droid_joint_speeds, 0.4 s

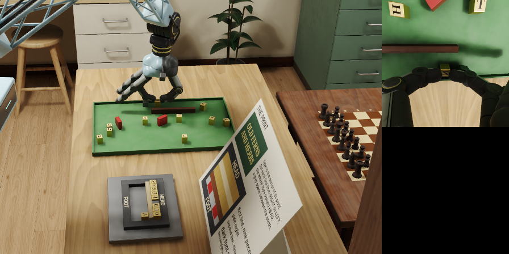R joints -13 50 38 100 -37 47 -116, 565 439 29, -7 -1 -100, -99 -9 7, 11, tips 0 -18 158, 30 124 157, 0 16 160, -30 124 158. Torso joints 514. Camera 698 -1245 1030, -1 84 -55, 100 3 3

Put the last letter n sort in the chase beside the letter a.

[0.01, -0.02, 0.02, 0.00, 0.02, 0.03, -0.01, 1.00, 0.000, 0.002, 0.000, 0.000, -0.024, 0.018, 0.000, -0.006, -0.002, 0.000, -0.024, 0.018, 0.000]
